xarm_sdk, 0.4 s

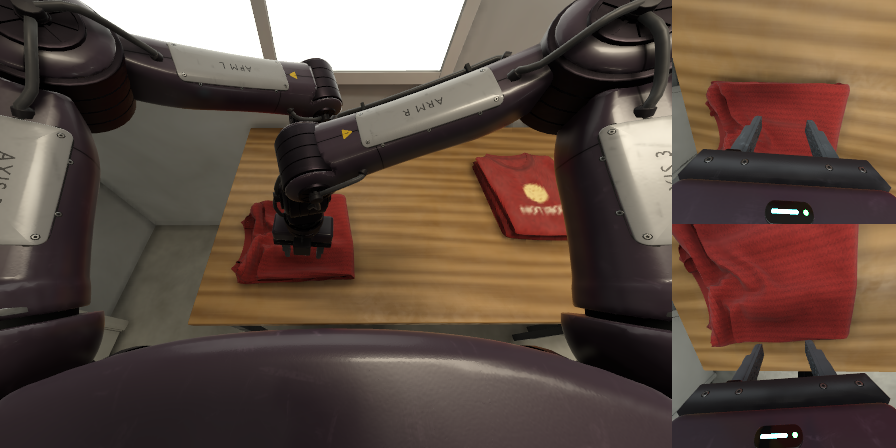R 349 76 121, 0 13 -99, 0 -99 -13, 59. L 537 79 121, 0 13 -99, 0 -99 -13, 62. Base. Head 0 57. Camera 126 1 593, 54 0 -84, 0 -100 0
right.set_servo_cartesian([348.6, 75.7, 121.4, -172.7, 0.3, -0.2])
right.set_gripper_position(459)
left.set_servo_cartesian([536.8, 78.5, 121.5, -172.6, 0.1, 0.2])
left.set_gripper_position(482)
base.move(0.0, 0.0, 0.0)
head.move(0.0, 57.4)

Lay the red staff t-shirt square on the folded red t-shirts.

right.set_servo_cartesian([350.0, 14.2, 113.5, -176.6, 0.0, 0.2])
right.set_gripper_position(509)
left.set_servo_cartesian([543.3, 20.3, 114.0, -176.4, 0.3, 0.2])
left.set_gripper_position(513)
